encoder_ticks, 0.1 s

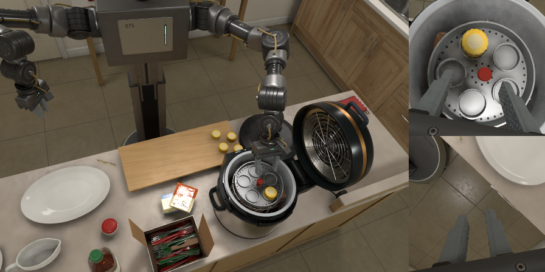R joints 145 64 -132 132 -83 22 88, 369 -423 351, 0 0 -100, 89 -46 0, 22. L joints 106 31 -115 66 -60 4 -52, 738 349 300, 43 0 -90, 1 -100 0, 59. Torso joints 928. Base. Camera 1152 -90 1245, -52 21 -82, 24 97 10
3698,2773,551,3544,1104,2303,3053,22,3252,2406,742,2797,1370,2094,1453,59,928,0,0,2048

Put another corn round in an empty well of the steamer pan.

3697,2775,550,3543,1104,2301,3050,22,3283,2503,771,3029,1339,2032,1495,61,928,0,0,2048
